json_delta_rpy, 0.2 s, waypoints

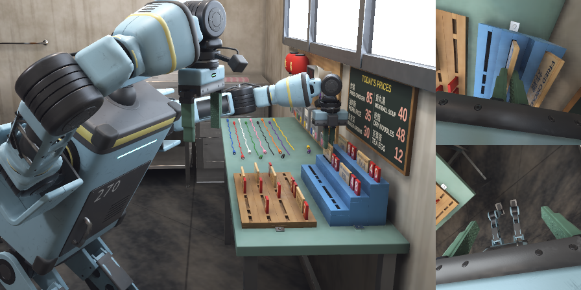R 415 -120 333, 0 0 -100, 0 -100 0, 110. L 533 621 120, 0 0 -100, 90 43 1, 7. Base. Camera 795 -901 541, -39 88 -27, 91 41 -1

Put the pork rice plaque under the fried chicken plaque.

{"right": {"position": {"x": 0.1, "y": 0.0, "z": -0.1}}, "left": {"position": {"x": 0.0, "y": 0.0, "z": -6.0}, "rotation": {"roll": -0.2, "pitch": 0.3, "yaw": -0.2}, "grip": 0.00}}
